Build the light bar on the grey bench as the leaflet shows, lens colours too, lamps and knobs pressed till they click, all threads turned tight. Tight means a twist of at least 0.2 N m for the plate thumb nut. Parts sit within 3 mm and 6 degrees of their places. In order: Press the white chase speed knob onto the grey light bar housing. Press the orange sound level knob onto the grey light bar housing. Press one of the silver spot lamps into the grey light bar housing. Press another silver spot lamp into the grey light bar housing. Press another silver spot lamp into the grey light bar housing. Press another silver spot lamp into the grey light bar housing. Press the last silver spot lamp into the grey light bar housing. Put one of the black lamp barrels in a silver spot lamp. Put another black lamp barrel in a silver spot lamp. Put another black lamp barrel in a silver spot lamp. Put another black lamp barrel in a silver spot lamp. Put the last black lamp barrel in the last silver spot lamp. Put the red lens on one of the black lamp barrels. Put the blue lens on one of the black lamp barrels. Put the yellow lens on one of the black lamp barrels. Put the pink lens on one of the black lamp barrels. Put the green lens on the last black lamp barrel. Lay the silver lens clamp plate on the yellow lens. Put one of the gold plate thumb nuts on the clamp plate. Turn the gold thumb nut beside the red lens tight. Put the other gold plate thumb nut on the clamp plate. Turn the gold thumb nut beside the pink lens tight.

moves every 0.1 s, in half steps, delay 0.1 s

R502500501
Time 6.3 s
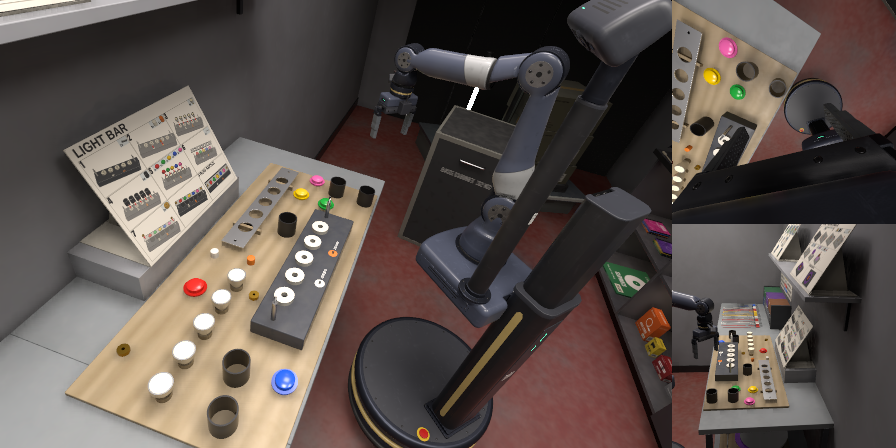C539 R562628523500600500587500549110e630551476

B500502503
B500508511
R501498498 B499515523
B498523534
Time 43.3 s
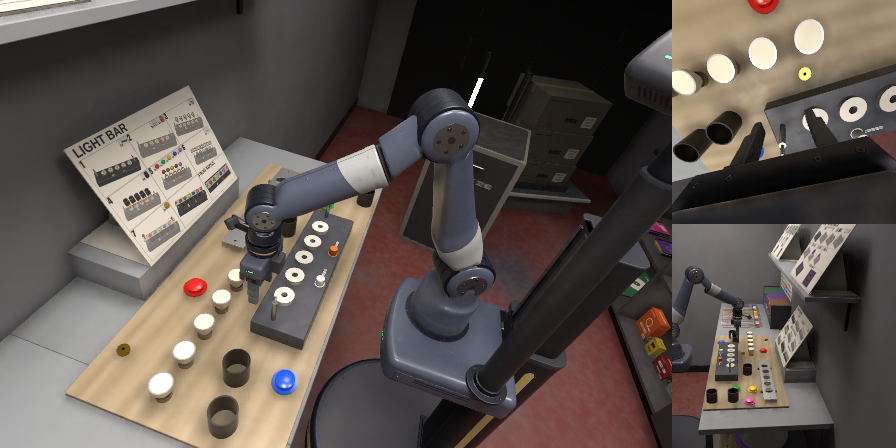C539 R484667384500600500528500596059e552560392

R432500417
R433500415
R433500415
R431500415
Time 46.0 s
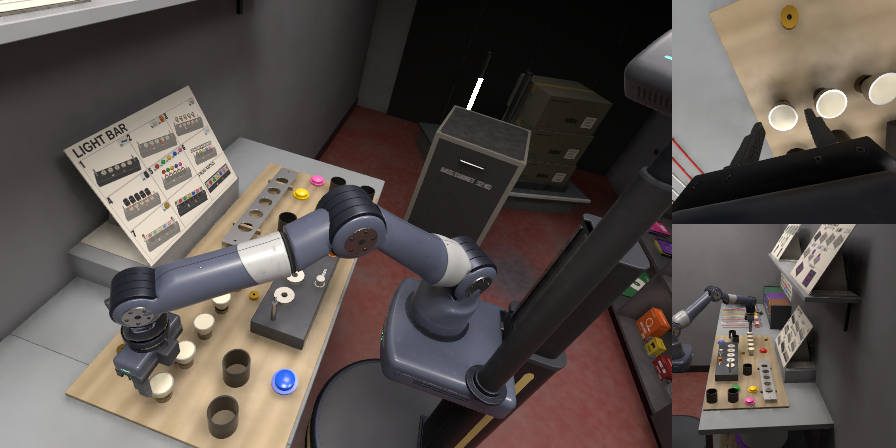C539 R447678338500600500528500596059e522595368

R505508498
R506518496
R505530498
R505536498
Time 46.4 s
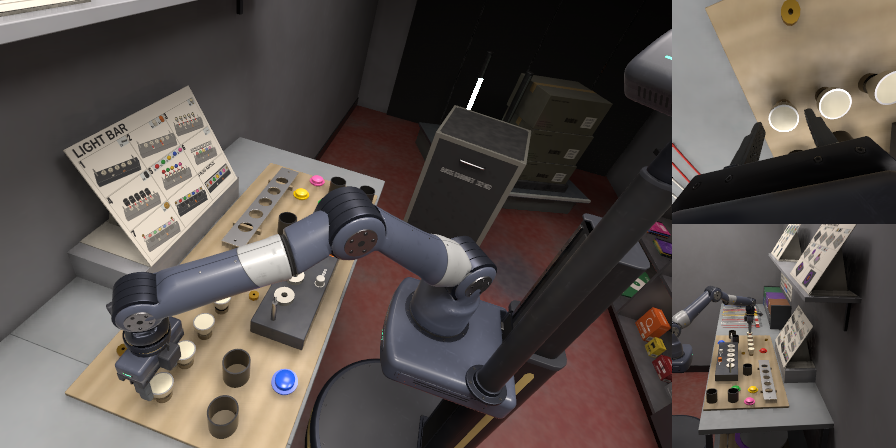C539 R447681337500600500528500596059e521596368

R504528500
R504516502
R501508503
hold
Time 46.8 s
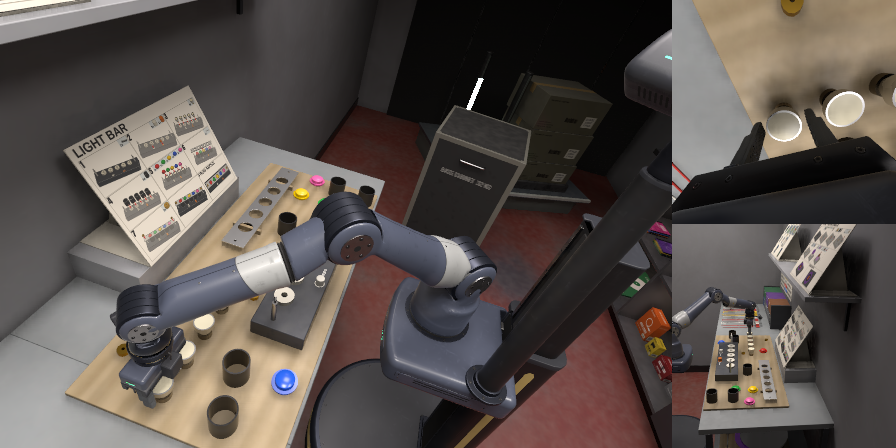C539 R447687337500600500528500596059e520598367

R502498501
R504496502502498501471
hold
R502498501500500500500
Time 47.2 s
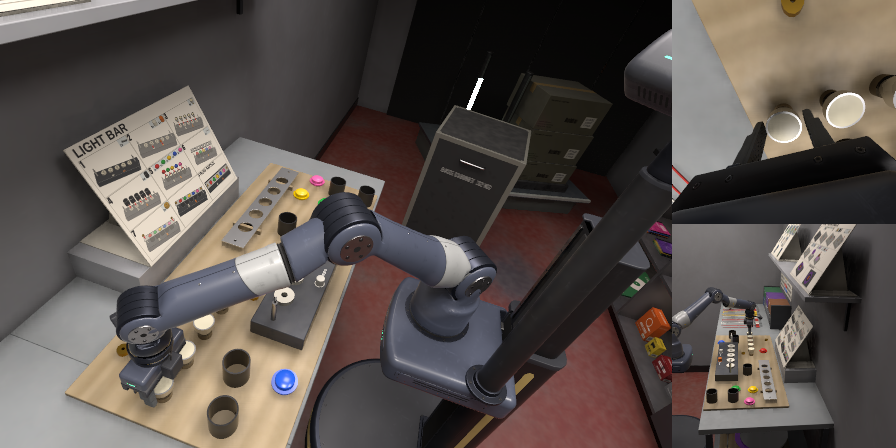C539 R447687337500600500527500596049e520598367

hold
hold
hold
R502482501
R504460502
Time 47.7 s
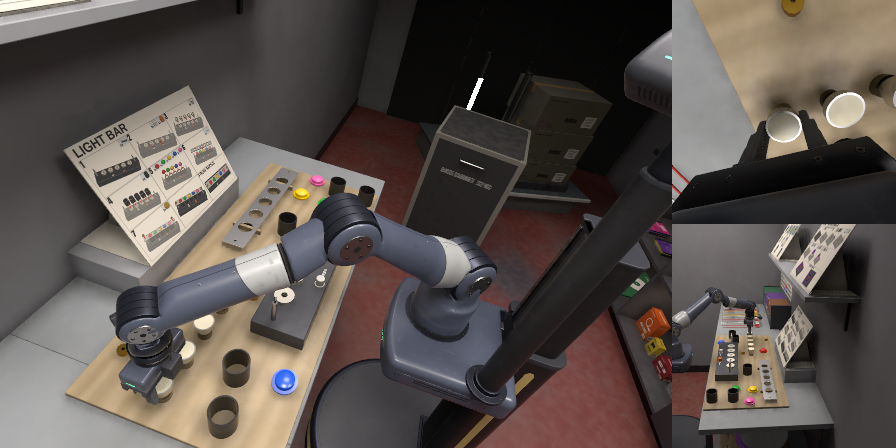C539 R447687337500600500528500596044e520598367

R508430508
R517410516
R530412535
R546424553
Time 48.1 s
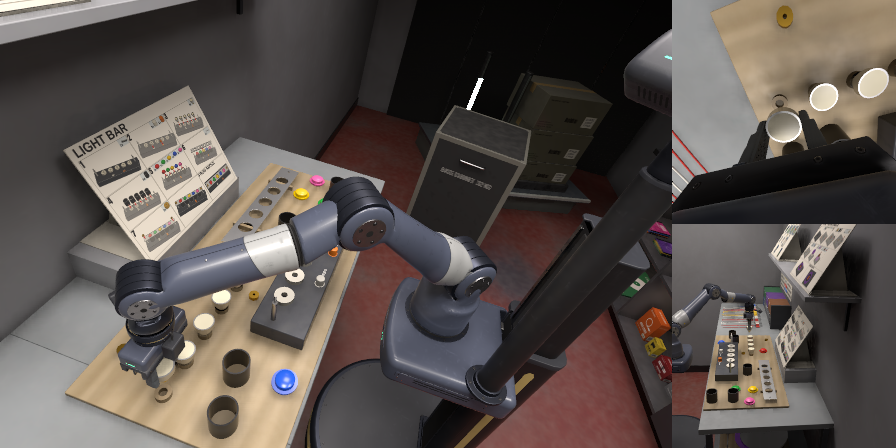C539 R450672340500600500527500596044e524591369

R560446566
R567460576
R572470580
R572472580
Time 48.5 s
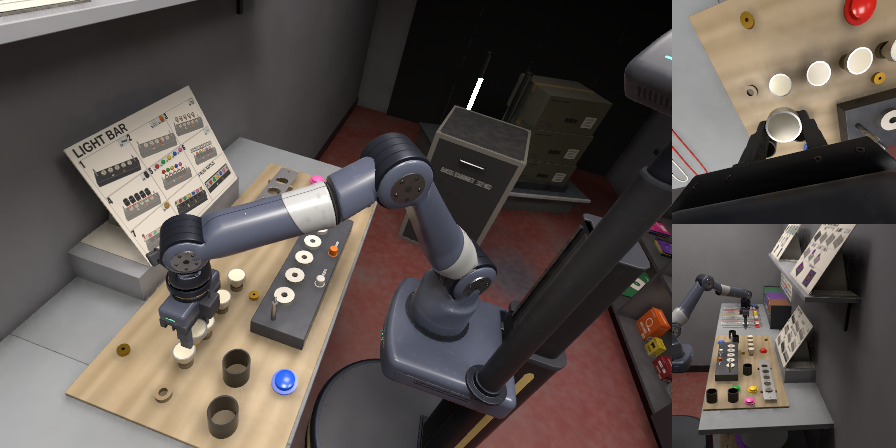C539 R462661354499600500528500596044e536574378

R571474577
R568474578
R570474579
R572472580
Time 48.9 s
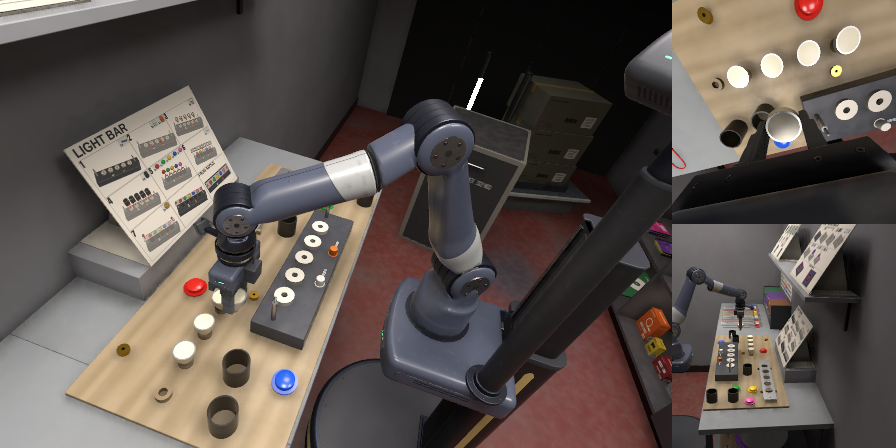C539 R477656371499600500528500596044e550562387

R570474579
R568480578
R563504574
R555532564
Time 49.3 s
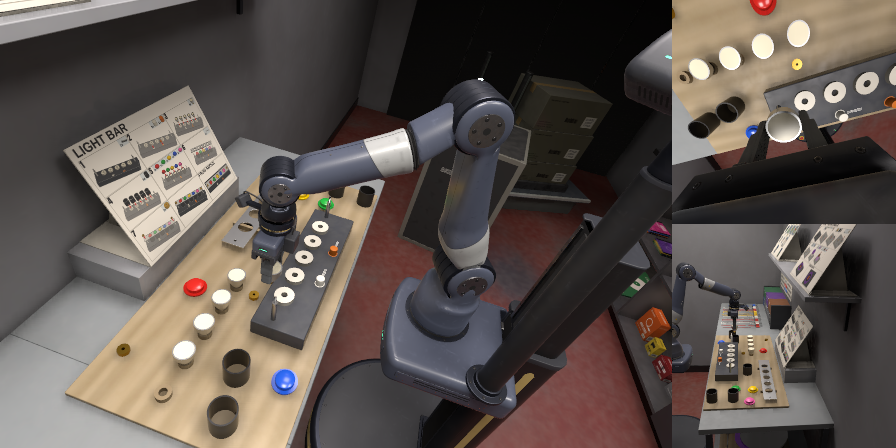C539 R492652388499600500528500596044e565554394

R536564542
R518580519
R506568507
R501542503
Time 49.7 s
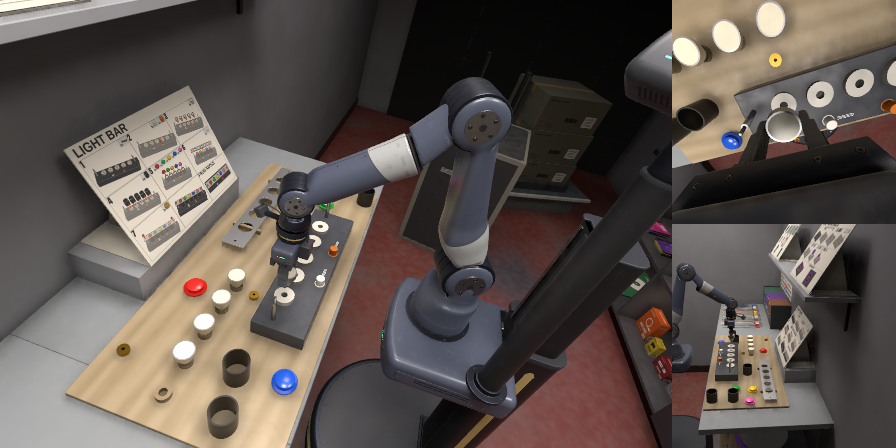C539 R499666396500600500528500596044e565554397

R502518501
hold
hold
hold
hold
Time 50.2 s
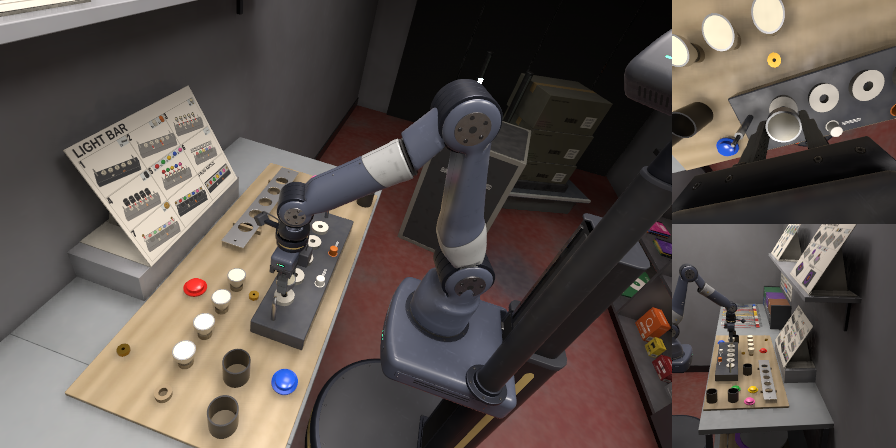C539 R499670396500600500528500596044e562555397

hold
R499500502
hold
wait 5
R503504499
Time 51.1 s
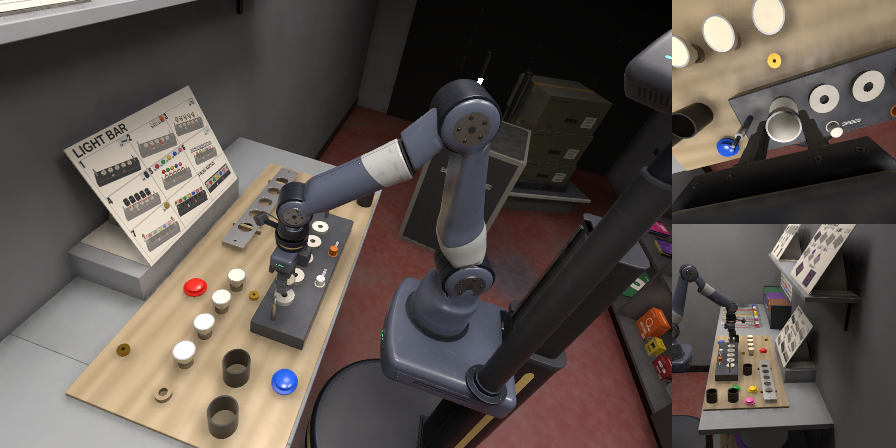C539 R499670396500600500528500596044e562555397

R504512500498500499500
R504514500
R502512501
R502510501
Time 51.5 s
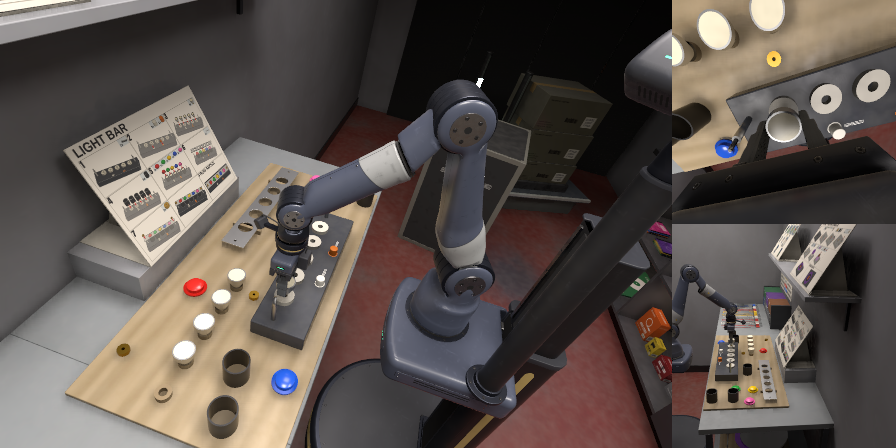C539 R499673395500600500528500596044e560556397

R502508501
R502504501
hold
R502500501
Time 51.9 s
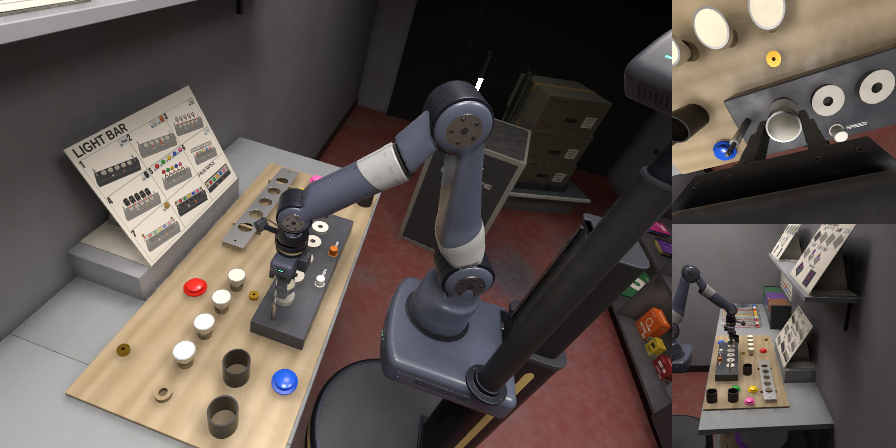C539 R499674395500600500528500596044e559556397

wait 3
R502504501
R502510501
R502514501
R502514501
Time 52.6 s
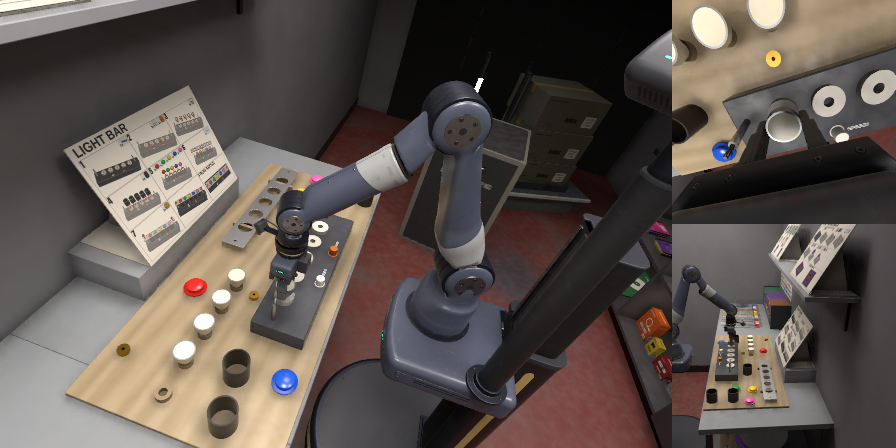C539 R499675396500600500528500596044e558557397

R502518501
R502520501
R502520501
hold
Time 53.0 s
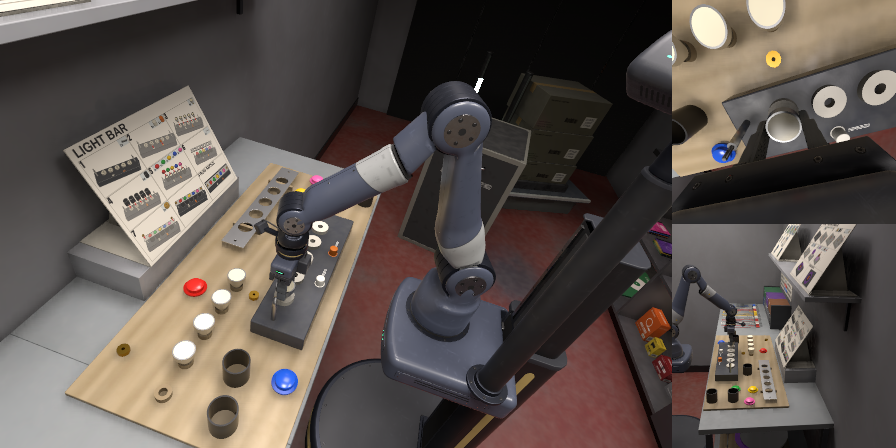C539 R499676395500600500528500596044e558557397

R502512501
R502506501
R502500501
R502494501
hold
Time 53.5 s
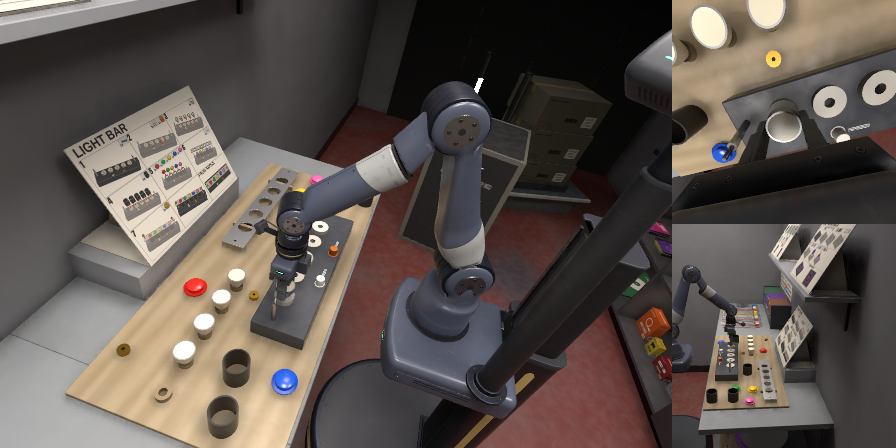C539 R499676395500600500528500596044e558557397

hold
R502494501500500500510
hold
hold
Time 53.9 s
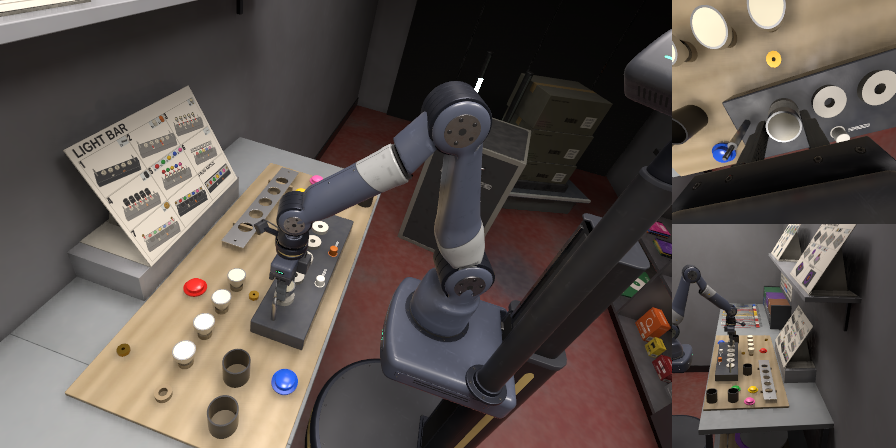C539 R499675395499600500528500596052e559557397

hold
R502496501
R502484501
R502466501500500500505
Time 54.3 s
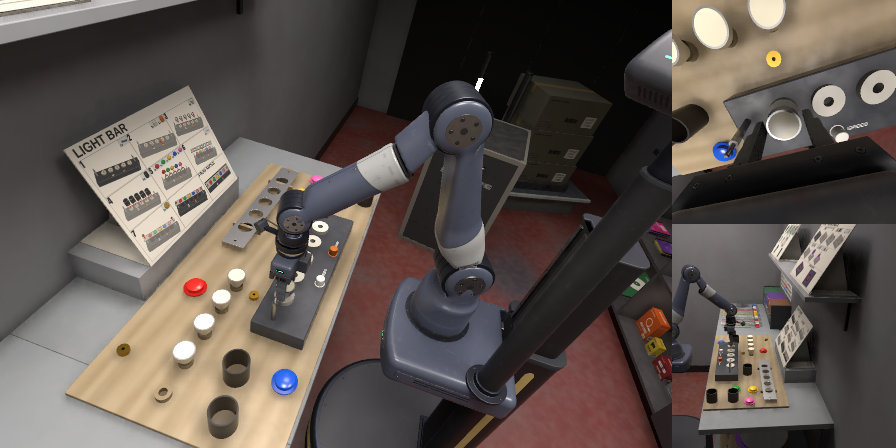C539 R499674395500600500528500596054e559557397

R502438501
R497422497
R481438483
R464470469
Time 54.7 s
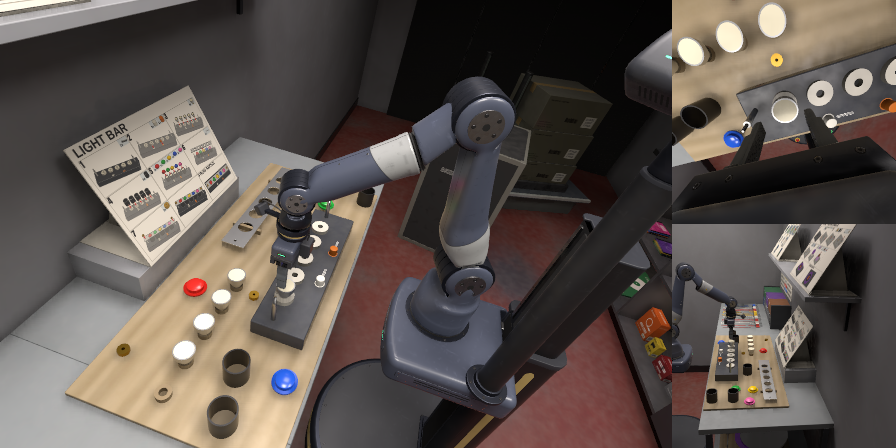C539 R498661395499600500528500596059e567554397

R444502453
R431524443
R427536437
R429536438
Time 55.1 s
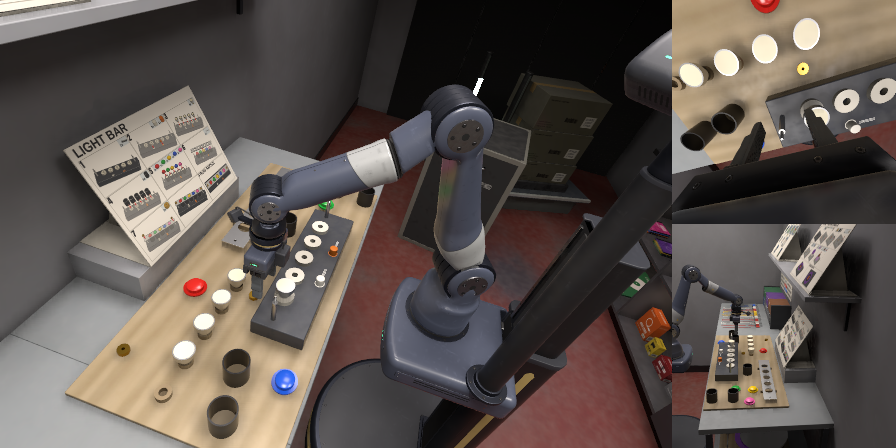C539 R485662384500600500528500596059e558557393

R429534438
R427536437
R429534438
R429534438
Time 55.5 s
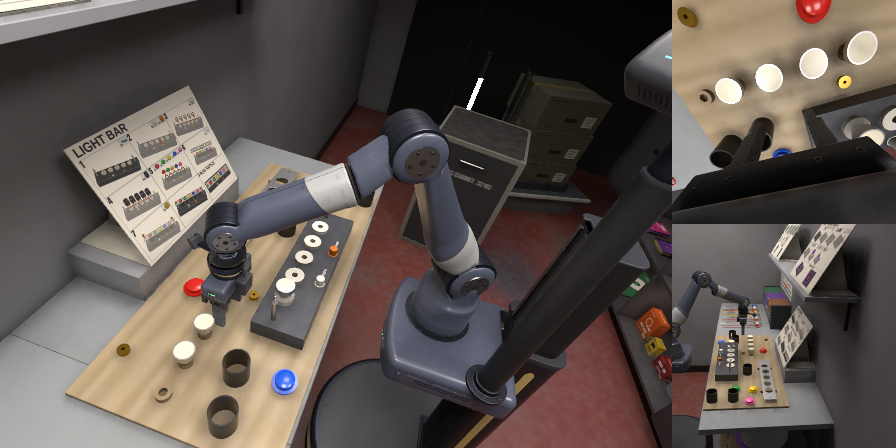C539 R469670370501600500528500596059e542567387

R434532442
R440530447
R456520461
R473512477
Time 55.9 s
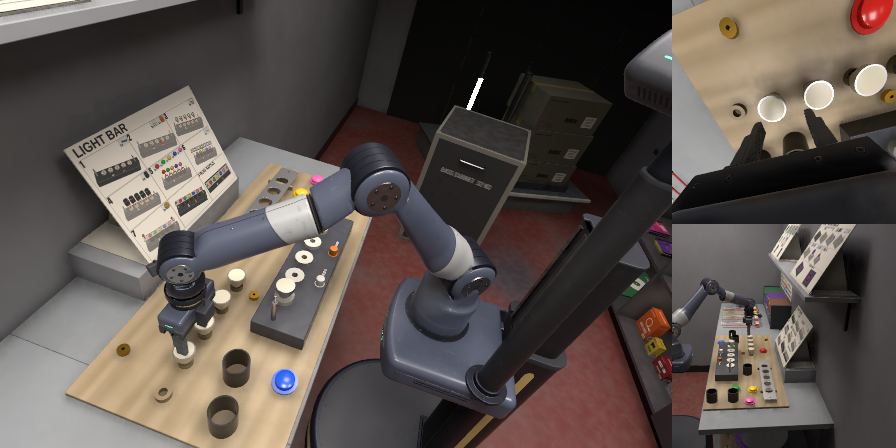C539 R455677357501600500528500596059e529580379

R489504491
hold
hold
hold
hold
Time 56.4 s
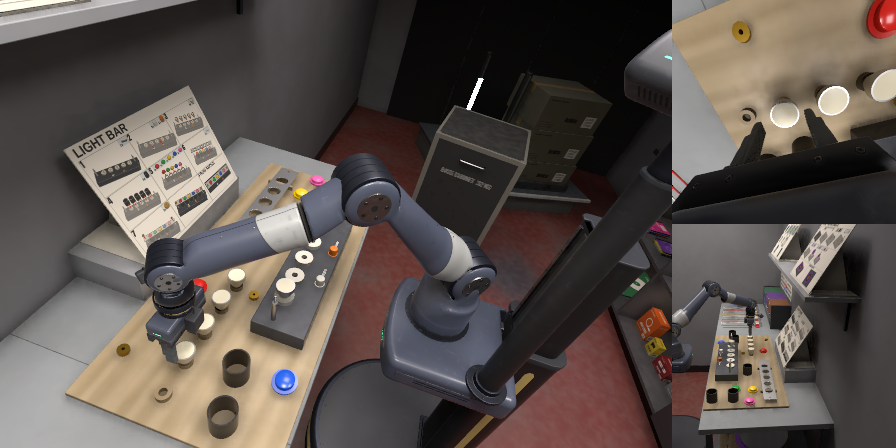C539 R452678355500600500528500596059e526585377

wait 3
R503508503
R503520503
R503532503
R504536502
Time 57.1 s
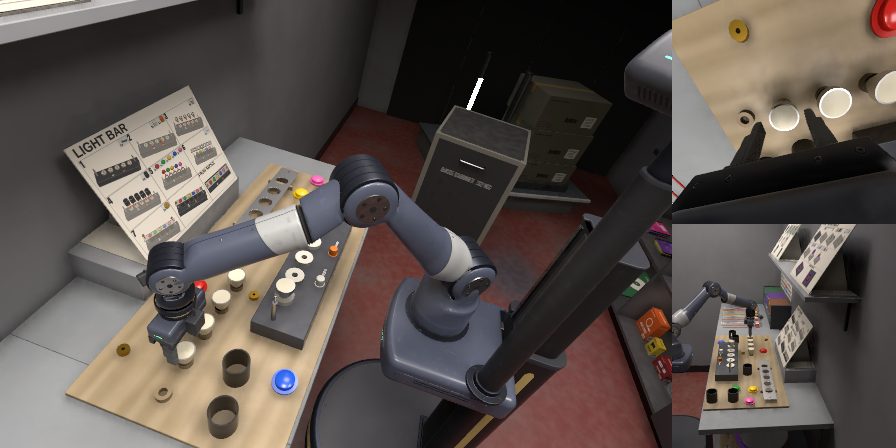C539 R452681355500600500528500596059e525585377

R504528502
R502518501
R502508501
hold
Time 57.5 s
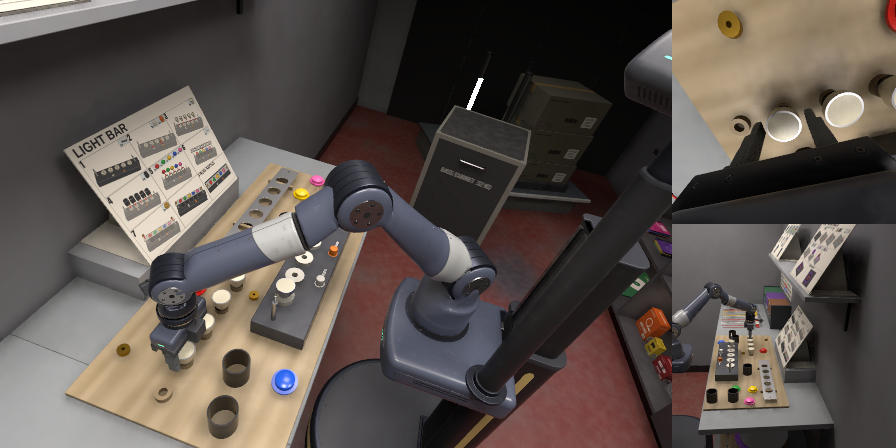C539 R452687355500600500528500596059e524588377

hold
R502498501500500500471
hold
hold
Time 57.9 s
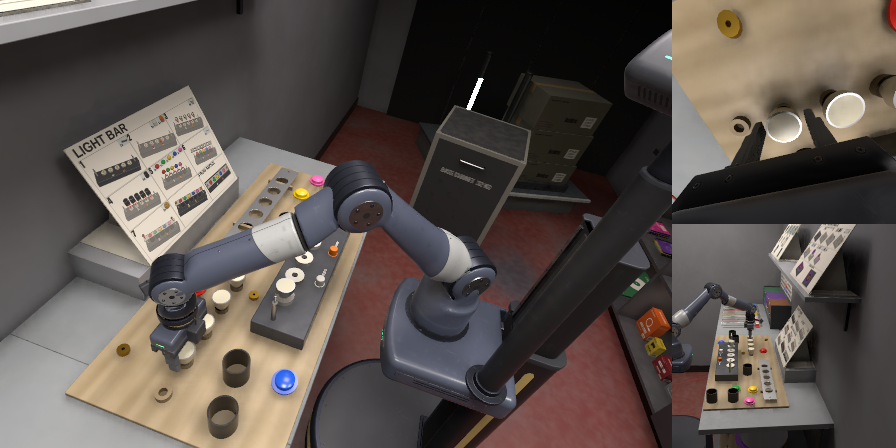C539 R452687355500600500528500596053e523588377

hold
hold
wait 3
R502480501
R503456503
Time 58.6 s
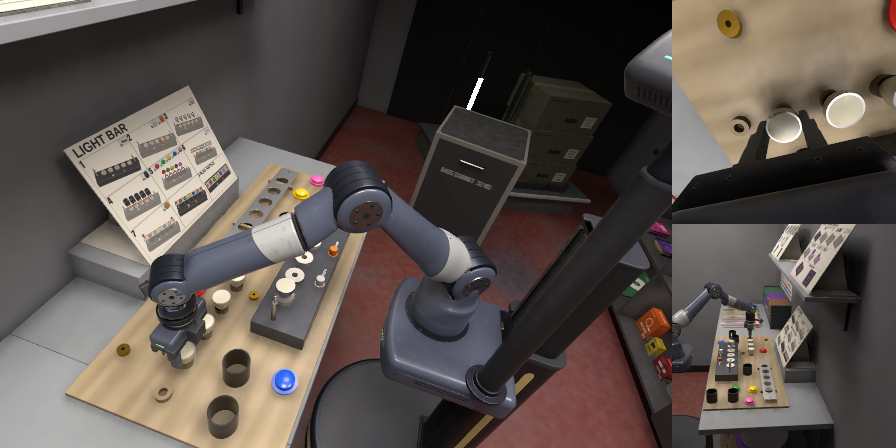C539 R453687355500600500528500596044e523588377

R509426509
R518410519
R537422540
R556448562
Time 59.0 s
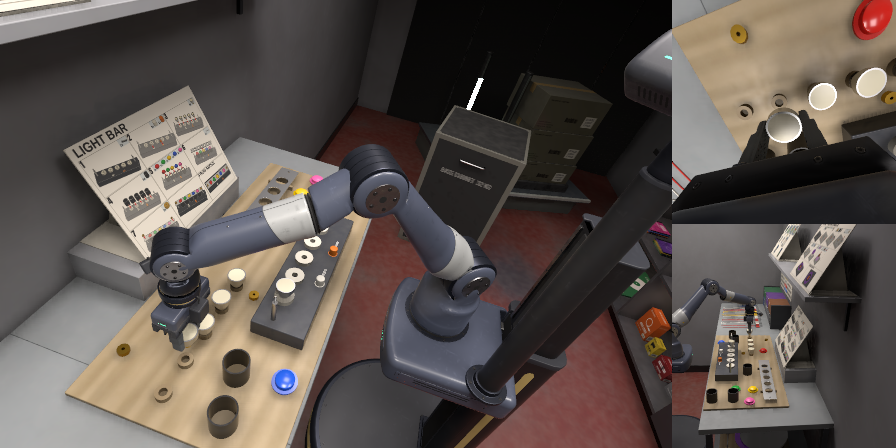C539 R455671358500600500527500596044e529581379

R568470574
R572478580
R574480581
R575480582
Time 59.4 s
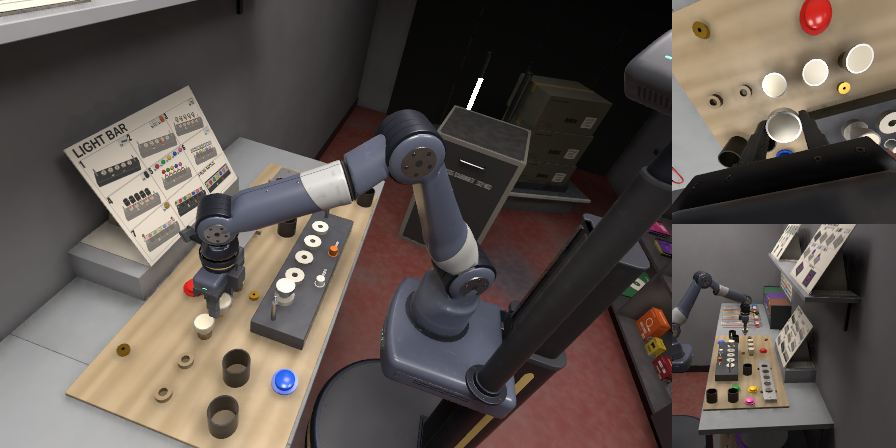C539 R469665374500600500528501596044e541568387

R575482583
R575482583
R576482584
R575482583
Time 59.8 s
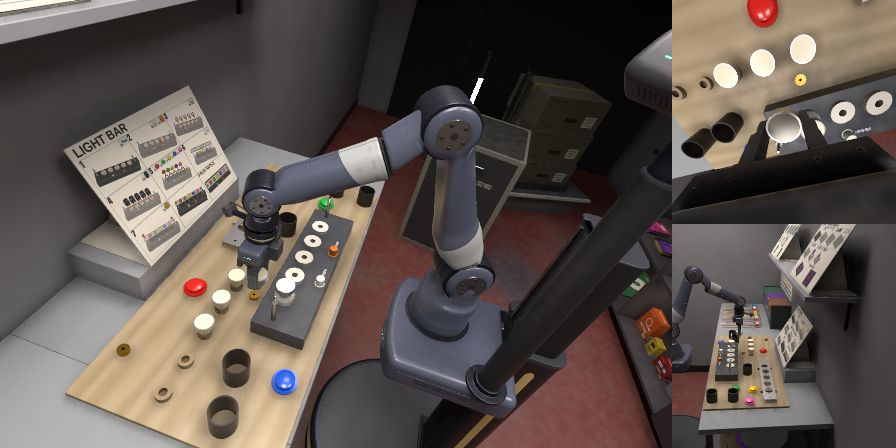C539 R485662392500600500528501596044e555559395

R574482581
R568490574
R555520559
R537550540
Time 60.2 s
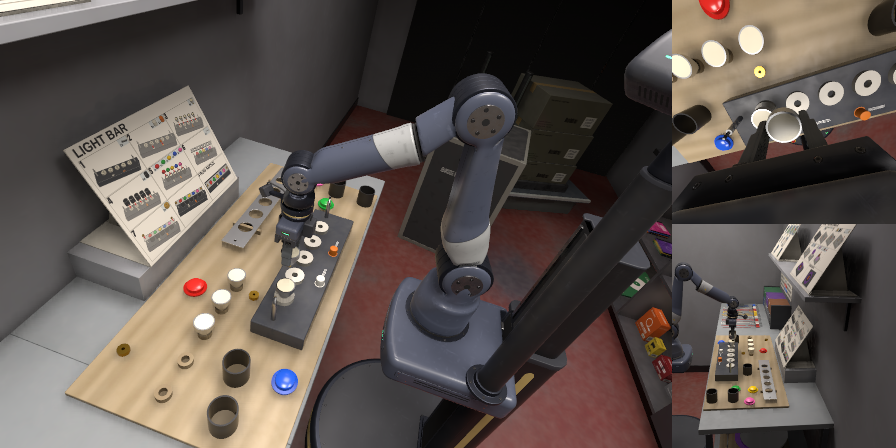C539 R501660408499600500528501596044e569553400

R516554523
R505540509
R502522501
hold
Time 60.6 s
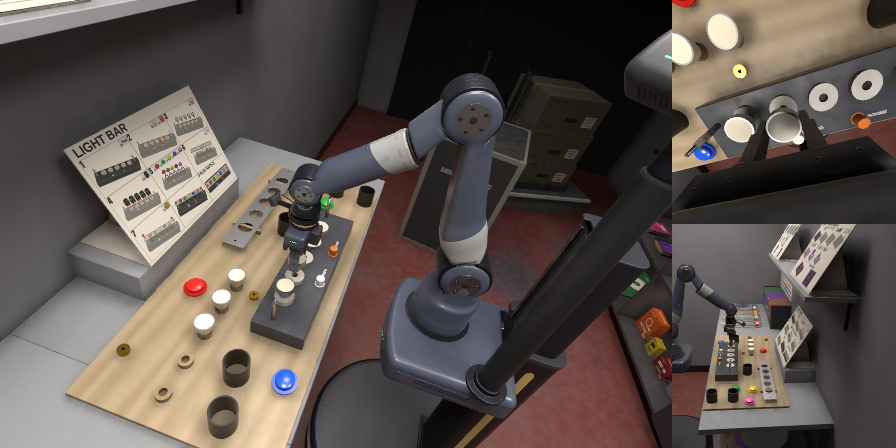C539 R504670412500600500528500596044e566554403

R502498501
hold
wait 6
R500500500
hold
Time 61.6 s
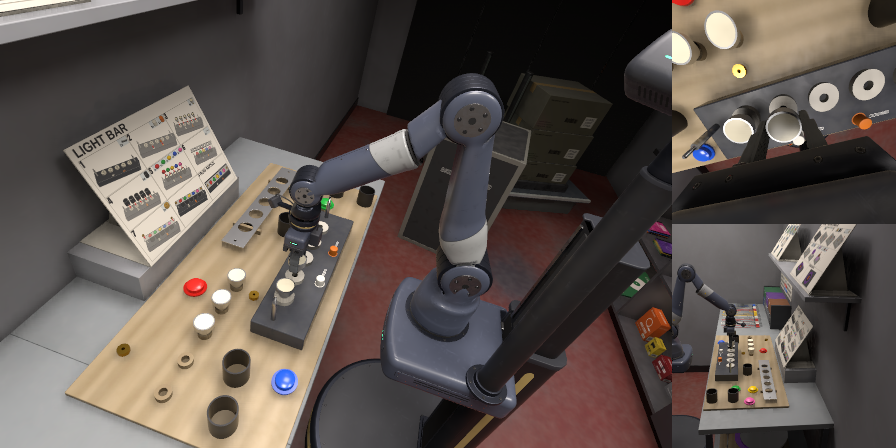C539 R504670412500600500528500596044e565554403

hold
hold
hold
hold
R502500501
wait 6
R500506500
R500512500
R502512501
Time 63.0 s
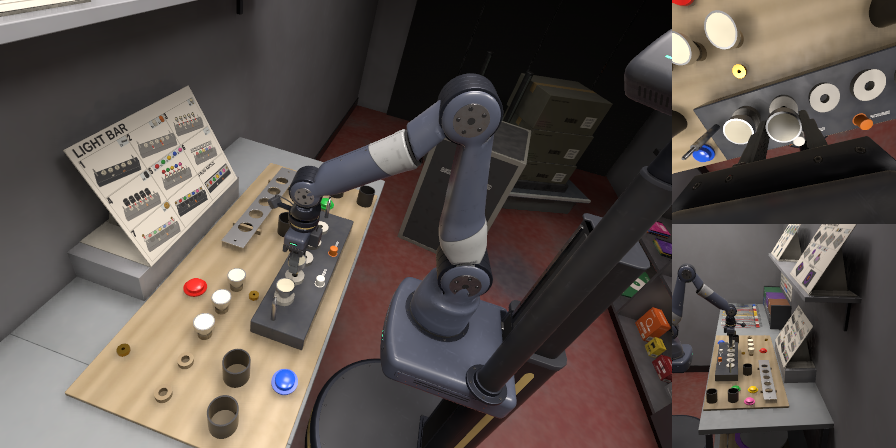C539 R504671412500600500528500596044e564555403

R502510501
R501510503
R501510503
hold
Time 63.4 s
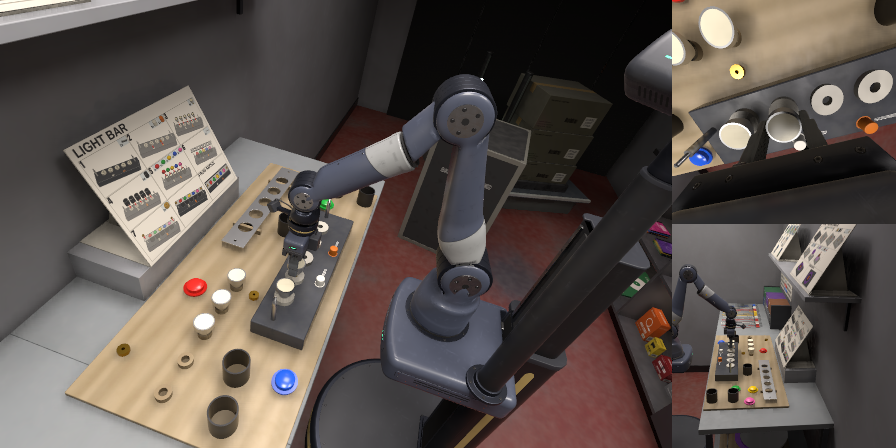C539 R504674412500600500528500596044e562555403

hold
hold
R500504500
R500510500
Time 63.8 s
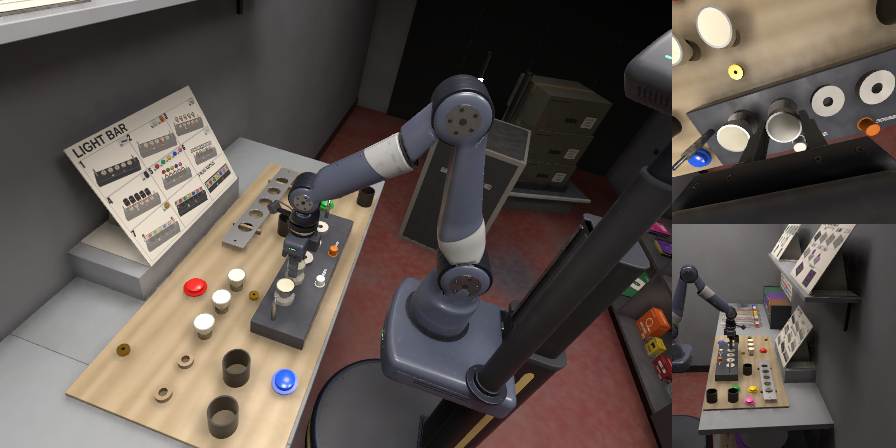C539 R504674412500600500528500596044e562556403

R502512501
R502514501
R502520501
R502522501
